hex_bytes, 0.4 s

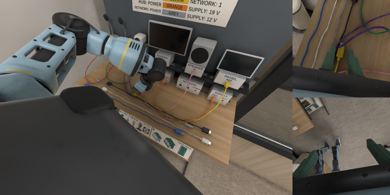R 416 203 -46, 0 100 0, 71 0 -70, 110. L -65 460 440, -52 82 25, 42 0 91, 26. Base. Head 44 50. Camera 509, 0 77 64, 100 0 0

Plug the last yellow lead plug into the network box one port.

80080080080080080000078481D8DA77B7F18B1D37800800800800800
